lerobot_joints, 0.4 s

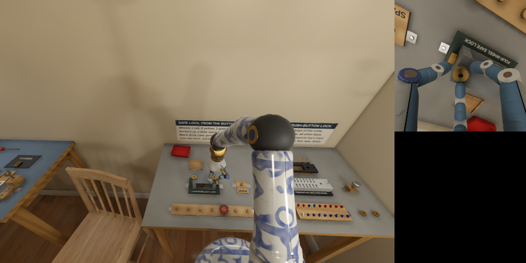R joints 2 39 16 103 -15 40 -65, 517 79 92, -1 0 -100, 6 100 0, 36, tips 0 -26 147, 22 13 147, -22 13 147. Torso joints 572. Base. Camera 25 154 806, 77 3 -64, 4 -100 0
{"j1.pos": 2.3, "j2.pos": 39.2, "j3.pos": 15.9, "j4.pos": 103.4, "j5.pos": -15.4, "j6.pos": 40.2, "j7.pos": -64.6, "grip.pos": 25, "thumb_x.pos": 0.0, "thumb_y.pos": -26.1, "thumb_z.pos": 146.8, "index_x.pos": 22.5, "index_y.pos": 13.0, "index_z.pos": 146.6, "middle_x.pos": -22.2, "middle_y.pos": 12.9, "middle_z.pos": 146.7, "t1.pos": 571.6, "forward.pos": 0.0, "left.pos": 0.0, "turn_left.pos": 0.0}

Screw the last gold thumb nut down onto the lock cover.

{"j1.pos": 12.2, "j2.pos": 41.6, "j3.pos": 29.1, "j4.pos": 103.8, "j5.pos": -29.0, "j6.pos": 42.4, "j7.pos": -108.9, "grip.pos": 25, "thumb_x.pos": 0.0, "thumb_y.pos": -26.2, "thumb_z.pos": 146.1, "index_x.pos": 22.5, "index_y.pos": 13.1, "index_z.pos": 146.5, "middle_x.pos": -22.6, "middle_y.pos": 13.0, "middle_z.pos": 146.1, "t1.pos": 571.6, "forward.pos": 0.0, "left.pos": 0.0, "turn_left.pos": 0.0}
